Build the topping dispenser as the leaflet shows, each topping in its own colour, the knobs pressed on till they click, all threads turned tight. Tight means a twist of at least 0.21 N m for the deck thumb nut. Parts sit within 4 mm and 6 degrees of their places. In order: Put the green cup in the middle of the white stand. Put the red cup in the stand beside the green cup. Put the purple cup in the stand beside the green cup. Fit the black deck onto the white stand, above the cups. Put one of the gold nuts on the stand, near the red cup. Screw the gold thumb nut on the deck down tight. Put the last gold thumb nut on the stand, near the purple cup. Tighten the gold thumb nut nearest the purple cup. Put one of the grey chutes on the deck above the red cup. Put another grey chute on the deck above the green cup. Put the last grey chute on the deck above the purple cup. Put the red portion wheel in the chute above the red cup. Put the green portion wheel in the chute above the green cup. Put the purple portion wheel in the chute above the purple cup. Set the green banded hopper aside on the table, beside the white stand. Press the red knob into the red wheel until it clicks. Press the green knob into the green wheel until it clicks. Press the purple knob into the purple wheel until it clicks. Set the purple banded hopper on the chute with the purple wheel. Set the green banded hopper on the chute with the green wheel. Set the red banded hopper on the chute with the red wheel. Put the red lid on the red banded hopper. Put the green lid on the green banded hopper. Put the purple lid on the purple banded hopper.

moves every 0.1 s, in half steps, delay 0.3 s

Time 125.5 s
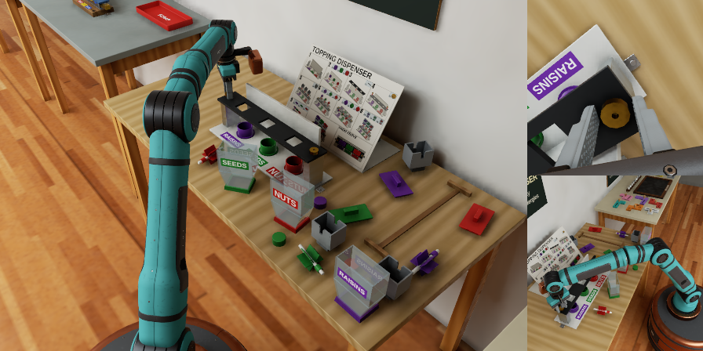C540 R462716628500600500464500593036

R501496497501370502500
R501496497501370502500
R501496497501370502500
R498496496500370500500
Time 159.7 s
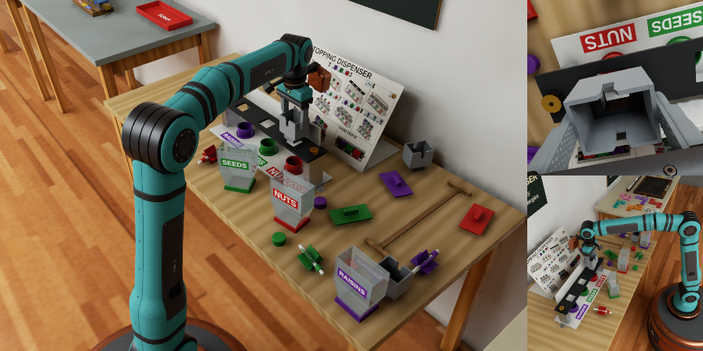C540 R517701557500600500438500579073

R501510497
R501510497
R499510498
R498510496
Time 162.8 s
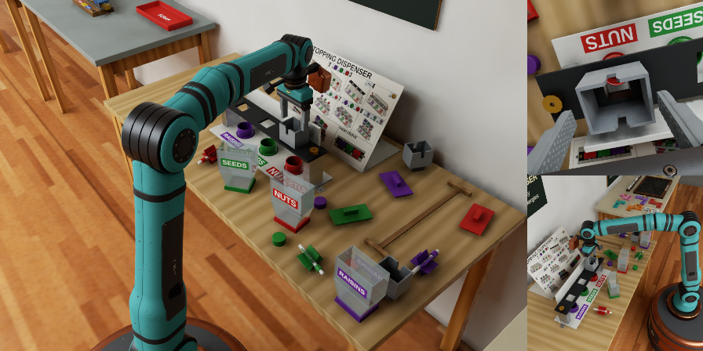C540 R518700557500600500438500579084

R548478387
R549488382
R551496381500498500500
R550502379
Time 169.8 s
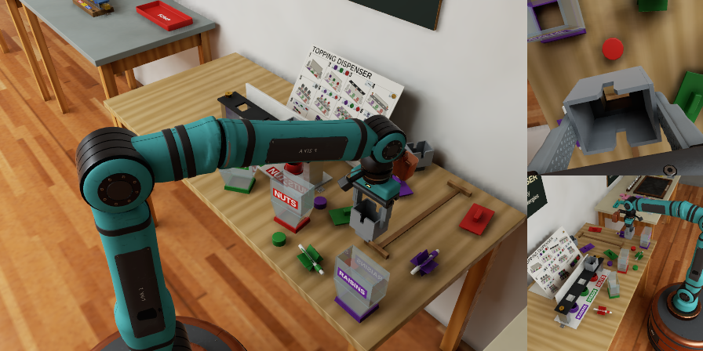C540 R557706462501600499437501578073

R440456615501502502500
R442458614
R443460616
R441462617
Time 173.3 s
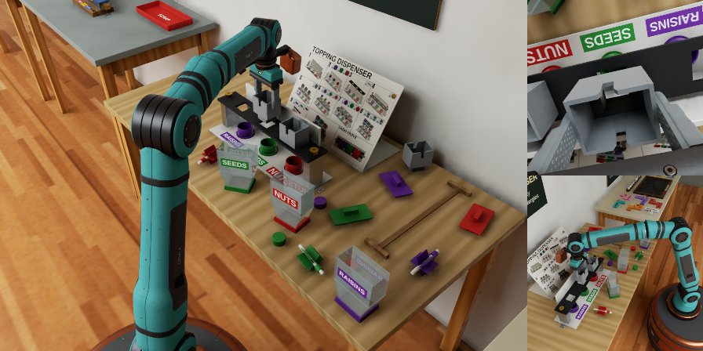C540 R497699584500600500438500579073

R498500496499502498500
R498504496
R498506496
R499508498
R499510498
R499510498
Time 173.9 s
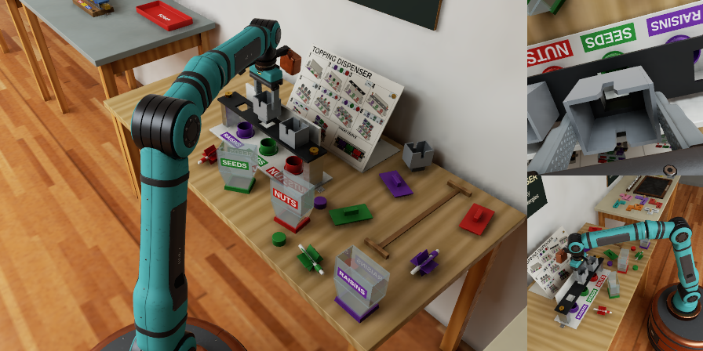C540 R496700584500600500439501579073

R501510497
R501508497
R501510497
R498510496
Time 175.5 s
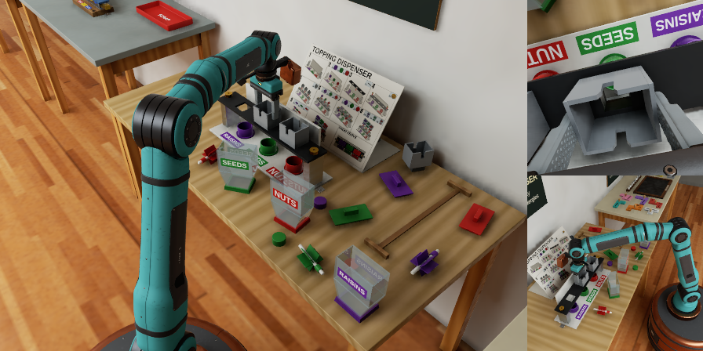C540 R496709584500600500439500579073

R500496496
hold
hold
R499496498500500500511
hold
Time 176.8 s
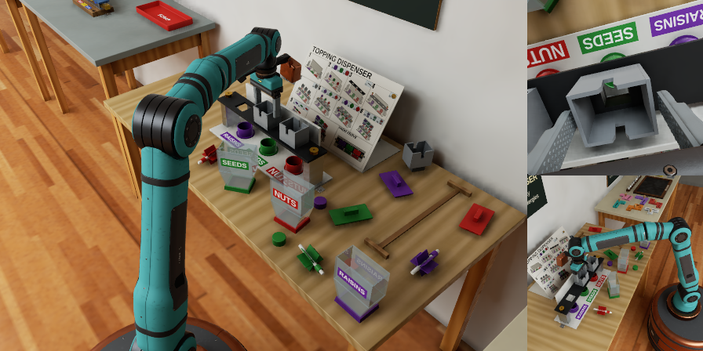C540 R497705584500600499439501579084

R570436457503532501500
R580450451503540501500
R585468451503546501500
R588476449505546502500
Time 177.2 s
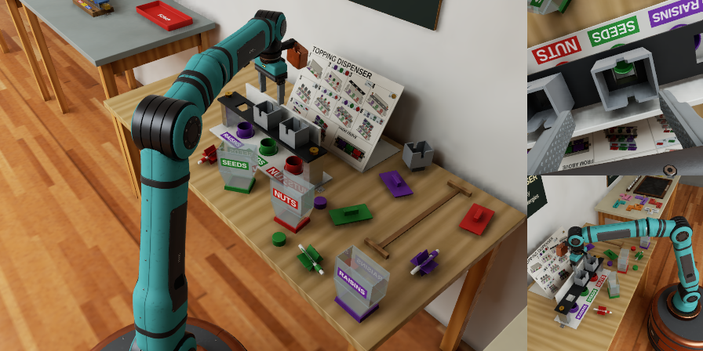C540 R502691580500600500446500584090

R589484451505546502500
R590490453504546503500
R591494454504546503500
R592500456504546503500
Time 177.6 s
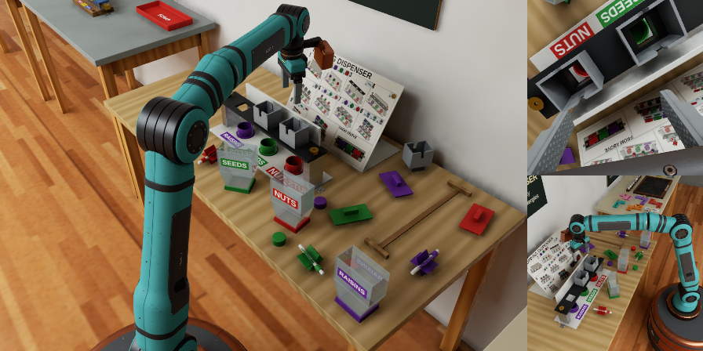C540 R518686572499600503471497596090

R592502459504546503500
R593506462502546504500
R596510468502546504500
R597514469504546503500
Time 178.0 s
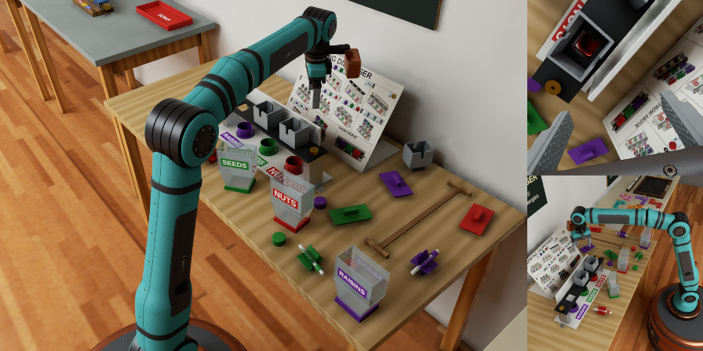C540 R534685564499600506500494600090

R596516475504546503500
R595518478504546503500
R597520481502546504500
R596524484503546505500
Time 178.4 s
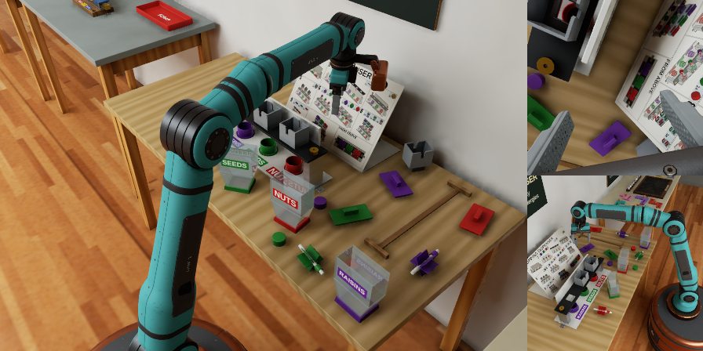C540 R552688559498600508529493595090

R596526488503546505500
R595528491503546505500
R597528494503544505500
R596528495503544505500
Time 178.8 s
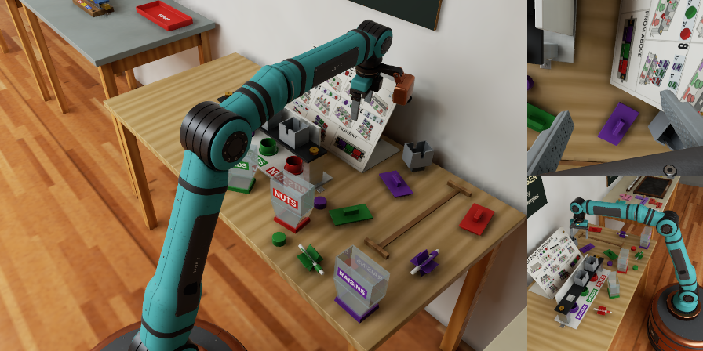C540 R569692556498599510555493583090

R595530498503546505500
R593532499503546505500
R592536502504546507500
R592540502502544508500
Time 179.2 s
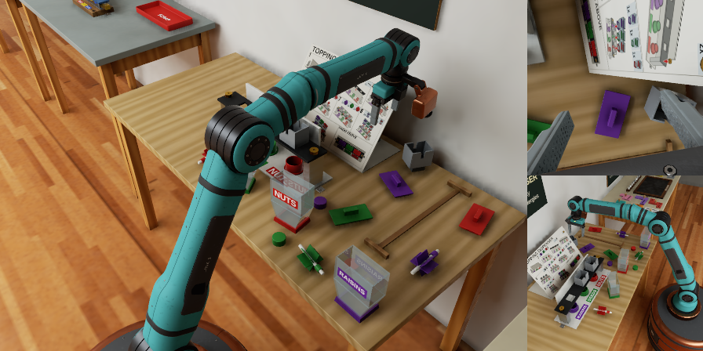C540 R587697555497599513577494564090

R593548504502544508500
R591556503501540506500
R574562505503532505500
R554564502502522504500
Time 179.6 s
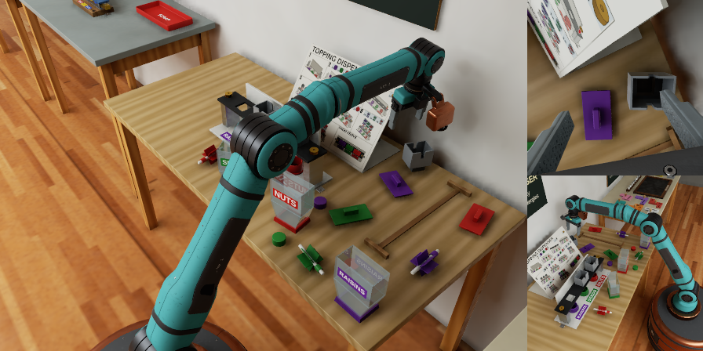C540 R604704556497599515592497539090

R529554502
R512542500
R500522500
hold
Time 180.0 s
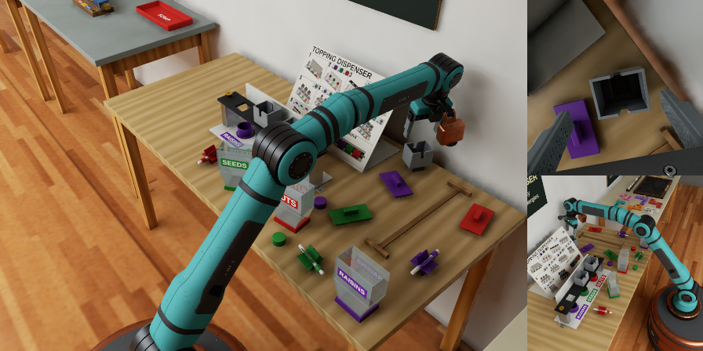C540 R617716557496598517598500521090

R499500498
R499498498500502500500
hold
hold
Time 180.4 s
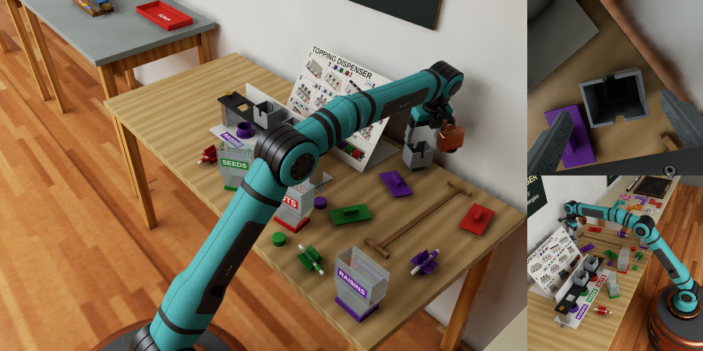C540 R617720557496598517598500521090

R497506499
R497516499
R496534500
R496548500
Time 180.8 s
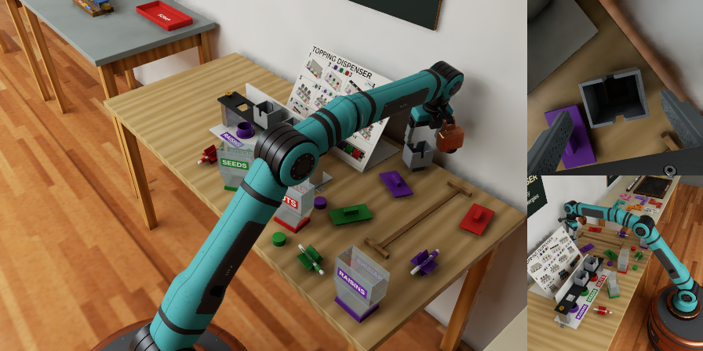C540 R617721557496598517598500520090

R496552500
R497548499
R497532499
R497518499
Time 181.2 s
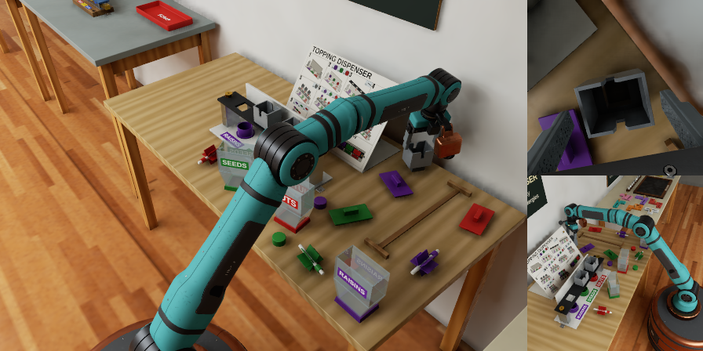C540 R617727557496598517598500520090

R500506500
hold
hold
hold
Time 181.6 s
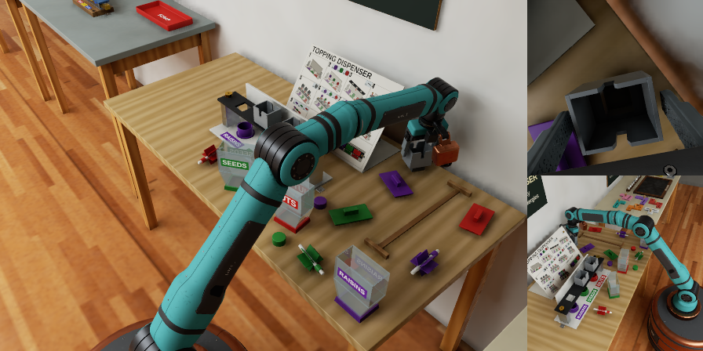C540 R617733557496598517598500520090

R497496499502500499460
R497498499502500499460
R497498499500500500460
R499498498500500500490
R499498498500500500490
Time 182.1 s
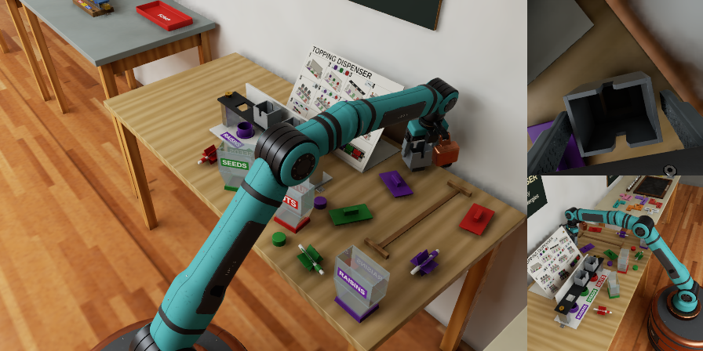C540 R617734557497598517598500520080

R499498498500500500490
hold
hold
hold
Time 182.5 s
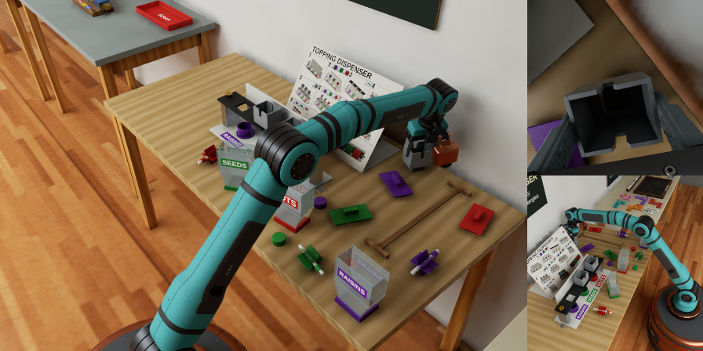C540 R617734557497598517598500520074

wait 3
R497498499
hold
hold
R498484501
R496464500500498500500
R490434499500496500500
R479410495499492498500
R459394488499482498500
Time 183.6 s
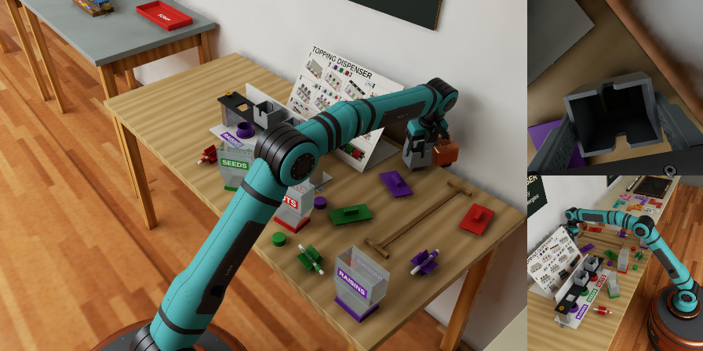C540 R617733557496598517598500520074

R436390483498474496500
R416394480498464496500
R403402478497458495500
R394414478495454496500
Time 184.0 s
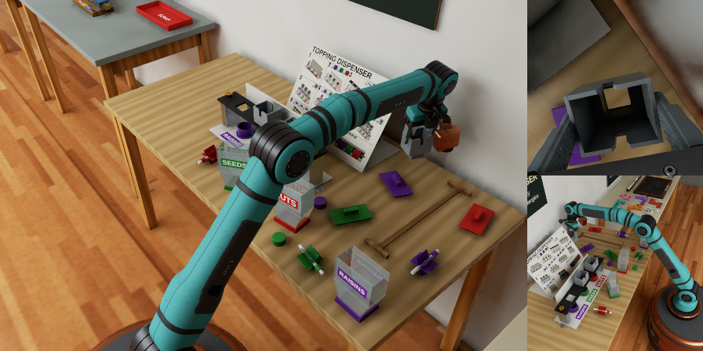C540 R612718557496599516596499527074

R389422481495454496500
R384428484495454498500
R380434486496452497500
R376440490497452499500
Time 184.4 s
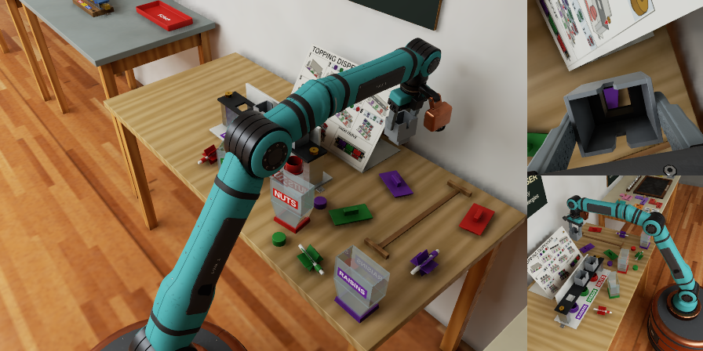C540 R595701553495599513586497551074

R373446497497452499500
R371452507496454500500
R372458516496454500500
R373466526498454501500
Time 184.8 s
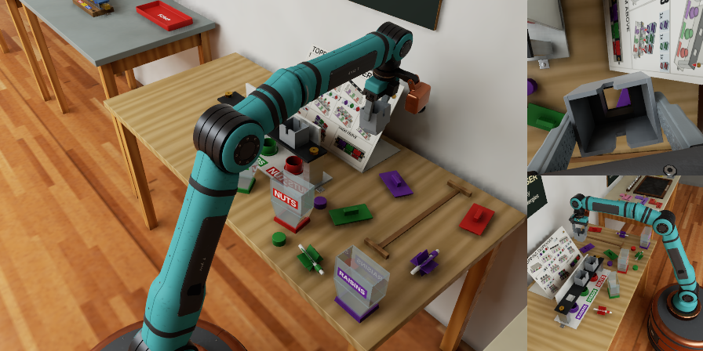C540 R573690551494599509567498574074

R374476540498452501500
R379484553498452501500
R382492563498454501500
R385496570499454503500
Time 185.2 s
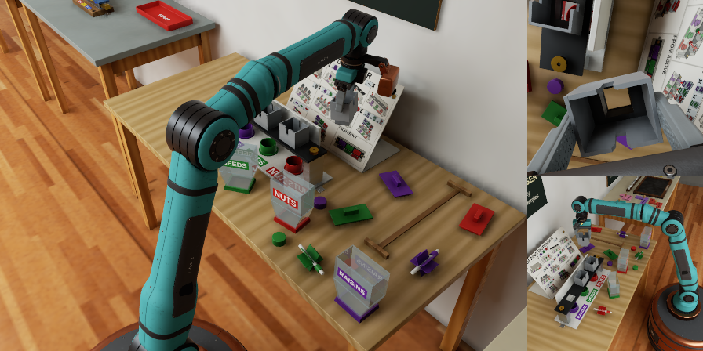C540 R550683554492600505543499590074

R391500576499454503500
R394502581499454503500
R396502585498454505500
R396500585498454505500
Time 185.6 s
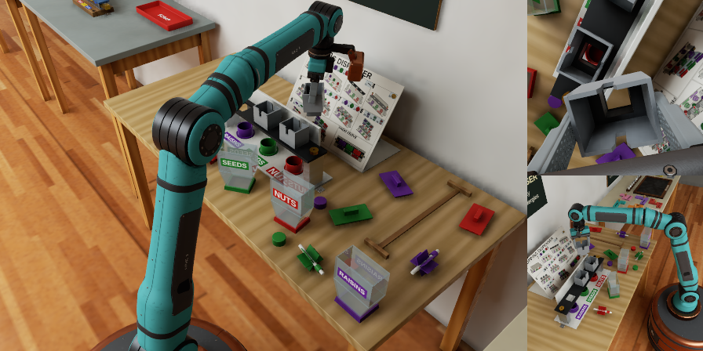C540 R529682566491600501515501599074

R398500584498454505500
R397500582500454504500
R397500582501454506500
R397504582501454506500
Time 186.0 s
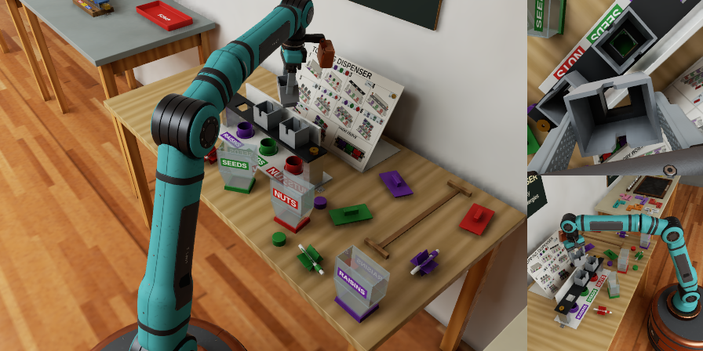C540 R511683582489599496485502599074

R397510582501454506500
R400522580501460506500
R409536571499466507500
R431552554500476504500
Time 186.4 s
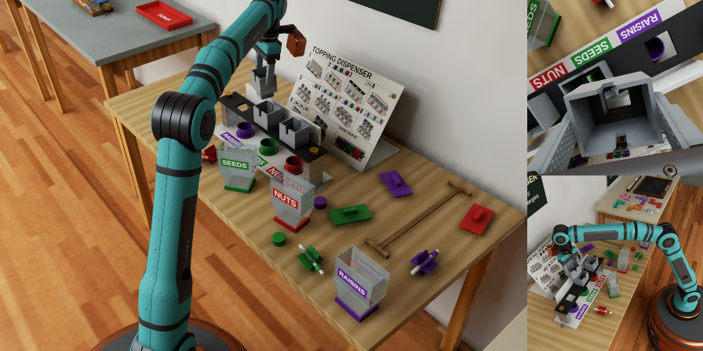C540 R492684597488599492457502590074

R455562534500484504500
R478556514
R492544502
R499524498
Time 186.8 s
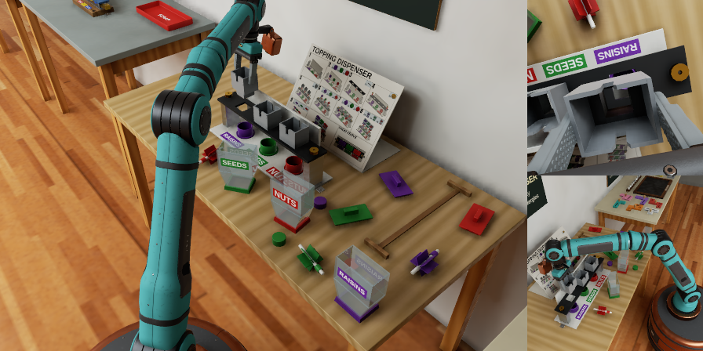C540 R477692609487599489440501580074

hold
hold
hold
hold
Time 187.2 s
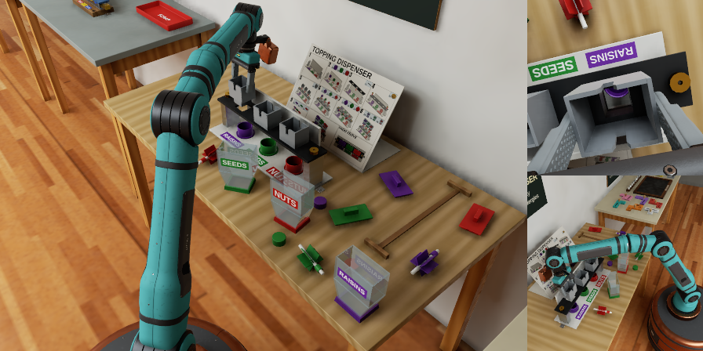C540 R475699611486598489438500579074

hold
hold
R500494496
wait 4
R501498497
R503502496
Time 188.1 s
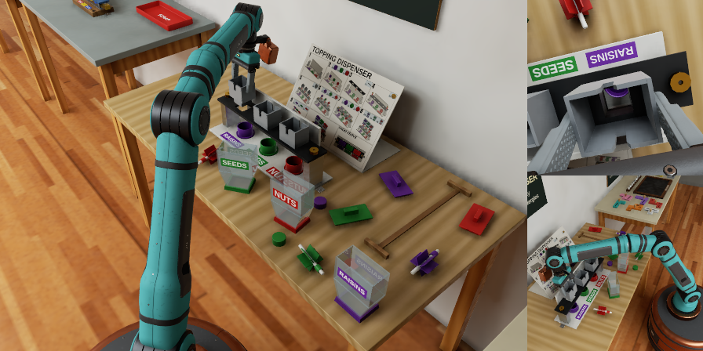C540 R475699610486598489438500579074

R503506496
R503508496
R501508497
R498510496
R498510496
R498510496
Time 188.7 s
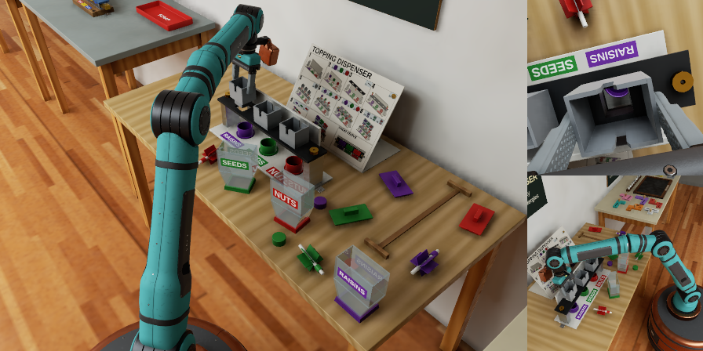C540 R476701610486598489438500579074

R501508497
R501508497
R499508498
R499510498
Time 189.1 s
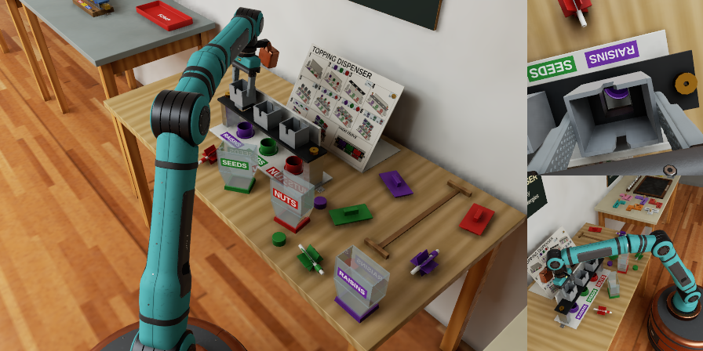C540 R475703610486598489438500579074

R499510498
R501510497
R501508497
R501508497
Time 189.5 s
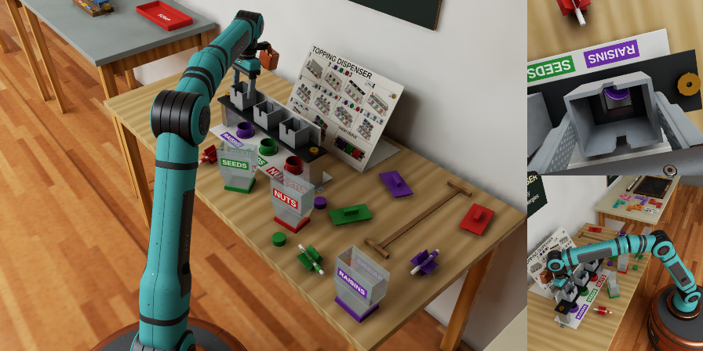C540 R475705610486598489438500579074

R499508498
R498510496
R498506496
hold
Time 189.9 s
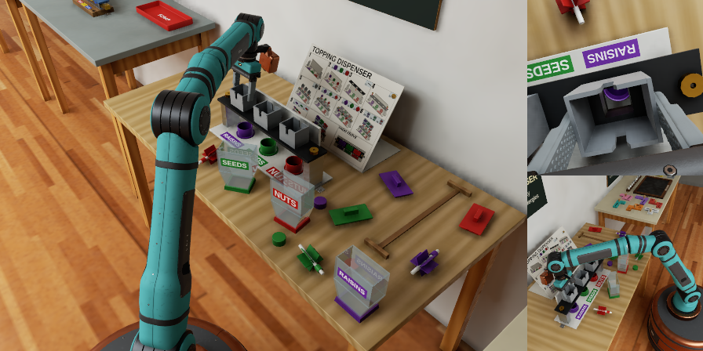C540 R476708610486598489438500579074

hold
R499496498
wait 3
R500496496500500500511
hold
hold
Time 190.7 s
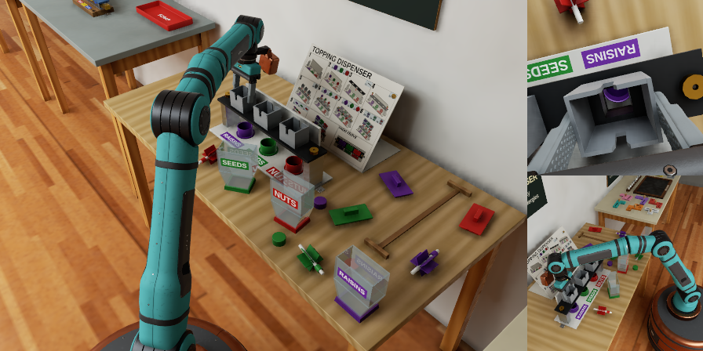C540 R475709610486598489438500579074

R499498498
hold
hold
hold
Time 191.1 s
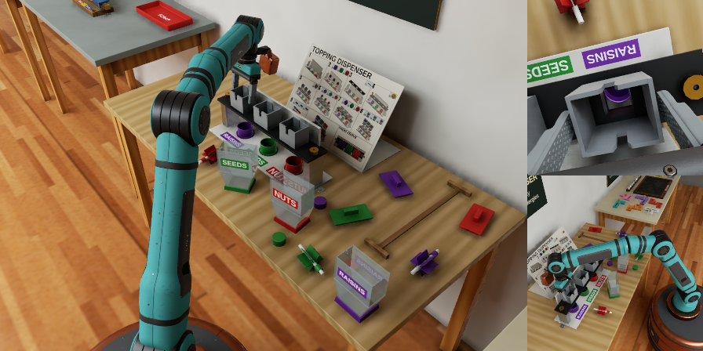C540 R475709610486598489438500579085

R501482497
R499466498
R498446496
R496438493
R487440480502498499500
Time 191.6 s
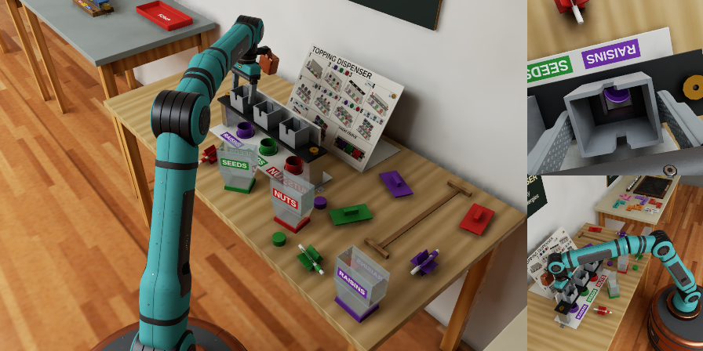C540 R475709610486598489438500579085

R474452464504496498460
R453472439504494495460
R438490420506492494460
R429512409507492492479
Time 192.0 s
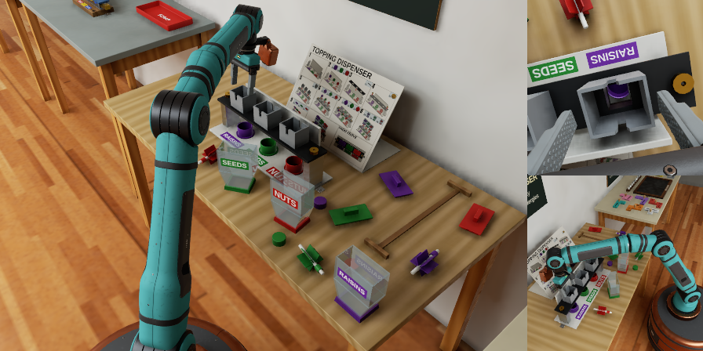C540 R475699609486598489438500579085

R428528407509490491500
R430546410509490491500
R431556412509490491500
R435566415509490491500
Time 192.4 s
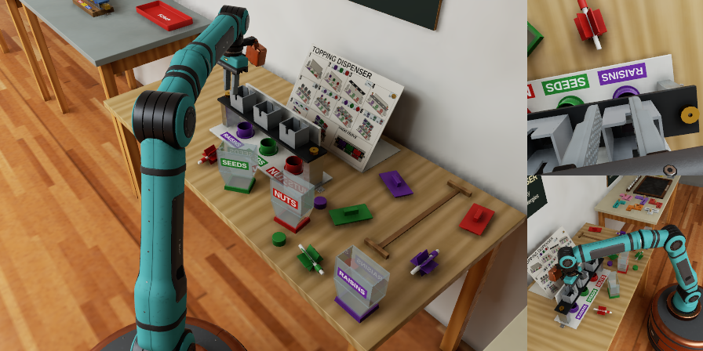C540 R465697597490599492435499576030

R438568416509490491500
R441572421506490494500
R446572427504492495500
R459572445
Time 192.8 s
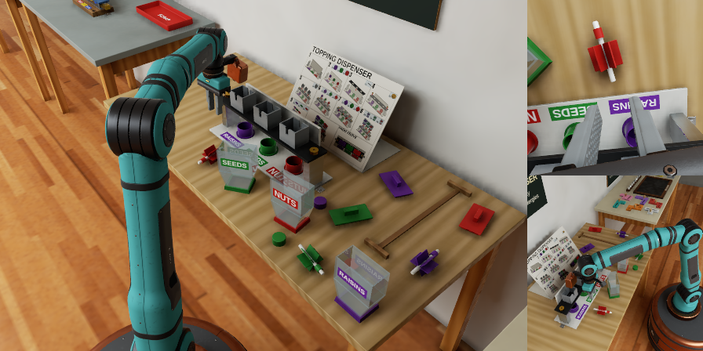C540 R453707582496600497430500572030

R470566462
R484554479
R492540490
R500520496
